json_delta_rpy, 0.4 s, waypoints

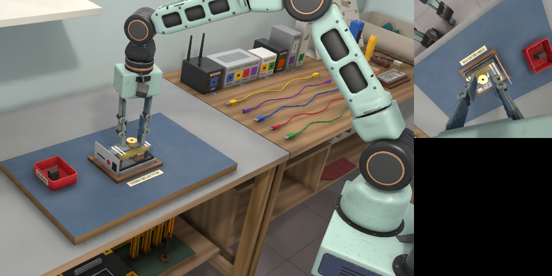R 602 42 110, 1 -1 -100, 60 80 0, 36. Camera 83 977 757, 29 -81 -50, -90 -41 15

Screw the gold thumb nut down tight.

{"arm": {"position": {"x": -0.7, "y": -1.1, "z": -0.7}, "rotation": {"roll": 0.2, "pitch": 0.3, "yaw": 51.0}}}
